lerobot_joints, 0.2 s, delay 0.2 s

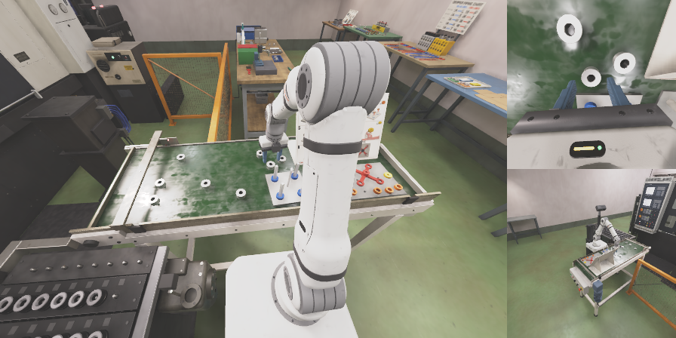R joints -1 21 111 0 49 -8, 538 6 58, 0 0 -100, 15 -99 0, 54. Torso joints 517. Base. Head -6 48. Camera 2 142 597, 66 -7 -74, -10 -100 0
{"j1.pos": -0.8, "j2.pos": 20.6, "j3.pos": 111.0, "j4.pos": 0.0, "j5.pos": 48.6, "j6.pos": -7.7, "grip.pos": 49, "t1.pos": 517.3, "forward.pos": 0.0, "left.pos": 0.0, "turn_left.pos": 0.0, "pan.pos": -5.7, "tilt.pos": 48.1}

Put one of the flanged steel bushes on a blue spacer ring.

{"j1.pos": -0.9, "j2.pos": 23.8, "j3.pos": 112.7, "j4.pos": 0.0, "j5.pos": 43.7, "j6.pos": -7.5, "grip.pos": 49, "t1.pos": 517.3, "forward.pos": 0.0, "left.pos": 0.0, "turn_left.pos": 0.0, "pan.pos": -5.7, "tilt.pos": 48.1}
